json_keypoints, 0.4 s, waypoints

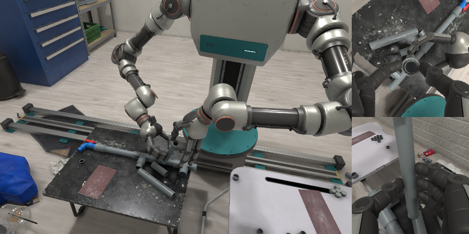R 470 -127 441, 43 82 -38, 88 -47 0, 14, tips 0 -17 145, 23 14 147, 0 15 147, -23 15 146. L 491 -79 533, 11 -53 -84, -61 -71 36, 22, tips 0 21 145, 23 -79 144, 0 -18 147, -23 -79 144. Base. Camera 979 109 1058, -73 -29 -62, -38 92 2
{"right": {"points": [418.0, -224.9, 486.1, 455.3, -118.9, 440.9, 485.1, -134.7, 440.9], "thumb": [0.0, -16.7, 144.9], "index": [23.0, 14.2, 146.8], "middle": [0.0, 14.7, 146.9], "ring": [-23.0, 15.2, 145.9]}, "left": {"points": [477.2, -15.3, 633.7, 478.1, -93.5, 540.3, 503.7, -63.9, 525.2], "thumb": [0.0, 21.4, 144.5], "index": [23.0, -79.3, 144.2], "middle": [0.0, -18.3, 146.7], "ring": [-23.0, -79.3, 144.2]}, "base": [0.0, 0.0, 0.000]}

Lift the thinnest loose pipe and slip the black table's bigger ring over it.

{"right": {"points": [417.7, -224.2, 486.7, 461.1, -121.5, 441.2, 478.8, -130.9, 441.2], "thumb": [0.0, 7.4, 132.9], "index": [23.0, 0.3, 141.1], "middle": [0.0, -1.1, 140.1], "ring": [-23.0, 2.9, 141.0]}, "left": {"points": [476.2, -18.0, 627.4, 481.9, -90.7, 531.1, 497.9, -72.1, 521.7], "thumb": [0.0, 16.0, 142.6], "index": [23.0, -80.1, 144.2], "middle": [0.0, -11.6, 144.5], "ring": [-23.0, -79.6, 144.2]}, "base": [0.1, -0.6, 0.000]}
